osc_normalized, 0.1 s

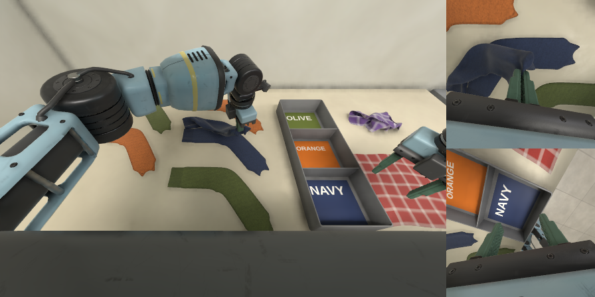R 328 -399 1000, -1 0 -100, -82 -58 0, 65. L 564 -58 930, 13 -5 -99, -93 -35 -10, 3. Base. Head 0 54. Camera 166 0 1347, 59 0 -81, 0 -100 0

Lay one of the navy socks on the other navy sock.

[0.000, 0.000, 0.000, 0.000, 0.000, 0.000, -0.19, -0.038, -0.032, -0.046, -0.006, 0.018, 0.041, 0.99, 0.000, 0.000, 0.000, 0.000, 0.000]
